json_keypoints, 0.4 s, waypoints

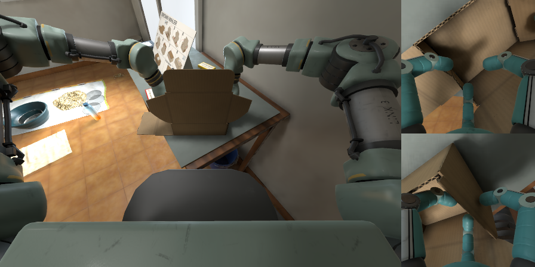R 520 -95 65, -19 11 -98, -85 -51 11, 35, tips 0 -25 132, 23 13 132, -21 12 131. L 517 88 91, -1 -42 -91, -3 -91 42, 47, tips 0 32 132, 27 -16 132, -27 -16 133. Base. Head 0 54. Camera 98 1 495, 59 0 -81, 0 -100 0
{"right": {"points": [542.7, -107.9, 181.8, 543.5, -81.2, 61.6, 496.5, -109.2, 67.7], "thumb": [0.0, -25.2, 131.5], "index": [23.4, 13.3, 132.0], "middle": [-21.2, 12.3, 131.4]}, "left": {"points": [517.8, 137.9, 200.0, 515.9, 57.2, 105.0, 518.0, 118.5, 76.8], "thumb": [0.0, 31.8, 132.3], "index": [27.3, -16.2, 132.2], "middle": [-27.5, -15.7, 132.7]}, "base": [0.0, 0.0, 0.000], "head": [-0.003, 0.937]}

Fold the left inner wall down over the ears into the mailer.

{"right": {"points": [527.4, -121.8, 165.3, 529.9, -93.6, 48.1, 511.1, -104.4, 47.1], "thumb": [0.0, -10.8, 125.4], "index": [6.4, 3.8, 121.7], "middle": [-4.7, 2.7, 121.4]}, "left": {"points": [518.3, 137.6, 194.3, 515.9, 56.0, 100.0, 517.9, 117.7, 71.2], "index": [25.8, -18.8, 132.6], "middle": [-27.2, -17.8, 133.5]}, "base": [0.1, 0.1, 0.001], "head": [-0.006, 0.936]}
